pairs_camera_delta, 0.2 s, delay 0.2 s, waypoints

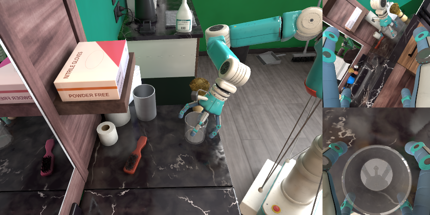R 121 61 732, -46 77 44, 31 -33 89, 108, tips 0 -61 123, 61 0 123, 0 61 123, -61 0 123. L 565 81 426, -89 -17 43, 45 -52 72, 126, tips 0 73 123, 73 0 123, 0 -73 123, -73 0 123. Camera 605, -5 -74 -68

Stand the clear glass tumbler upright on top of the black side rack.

R: position x=+0 y=+6 z=+6 rotation rx=+0.0 ry=-0.2 rz=+0.0 grip=-13 thumb thumb_x=+0 thumb_y=+6 thumb_z=+0 index index_x=-7 index_y=+0 index_z=+0 middle middle_x=+0 middle_y=-7 middle_z=+0 ring ring_x=+7 ring_y=+0 ring_z=+0 | L: position x=+1 y=-1 z=+0
